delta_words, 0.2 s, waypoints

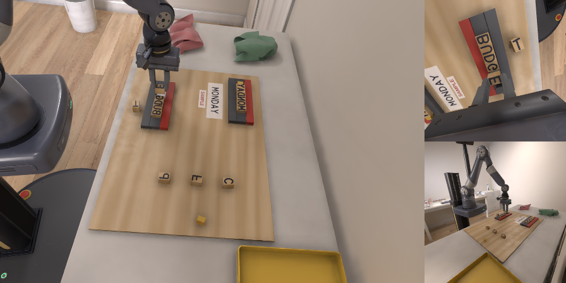R -96 580 645, 0 100 0, -100 0 3, 27. Camera 647, 8 79 61, 99 -10 0

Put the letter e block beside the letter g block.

R left 1 down 6 tipaway 0 close 8
